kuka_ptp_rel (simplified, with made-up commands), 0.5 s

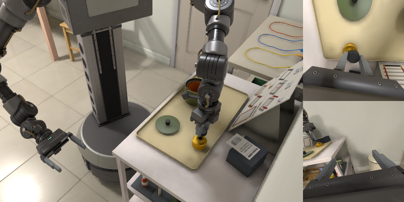R joints -12 48 -38 92 24 22 -139, 449 -350 724, 90 43 -8, 43 -90 0, 110. L joints 83 4 -109 54 -70 6 154, 616 113 778, 0 0 -100, -22 98 0, 35. Torso joints 710. Base. Camera 1094 -374 1545, -63 36 -69, 49 87 0

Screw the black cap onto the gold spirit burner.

R: PTP_REL {A1 0.00, A2 -0.01, A3 0.01, A4 -0.08, A5 0.00, A6 0.08, A7 0.05}
L: PTP_REL {A1 -1.17, A2 -2.59, A3 -0.74, A4 -4.95, A5 0.56, A6 0.78, A7 -0.30}
L: GRIP(0.3)
